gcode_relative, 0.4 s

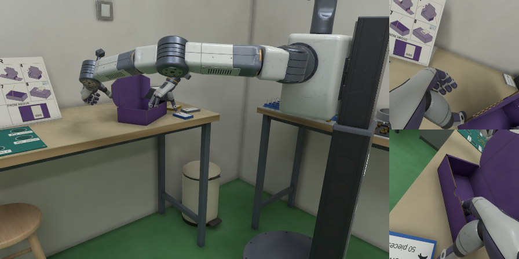R 666 106 842, -2 -9 -100, 38 92 -9, 96, tips 16 -12 123, 21 105 124, 4 107 125, -12 107 122, -28 104 102. L 768 365 939, 13 -79 -60, -97 -23 10, 51, tips 15 -14 124, 21 -81 125, 4 -80 125, -13 -80 122, -27 -83 109. Camera -229 1095 1186, 56 -77 -31, -80 -59 3

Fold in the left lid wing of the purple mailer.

T1 G91 G1 X0.0 Y0.1 Z0.0
T2 G91 G1 X-32.2 Y-20.2 Z-2.5 A-2.7 B-4.0 C3.0 S52.3
T2 M100 (thumb) -1.0 0.6 0.0
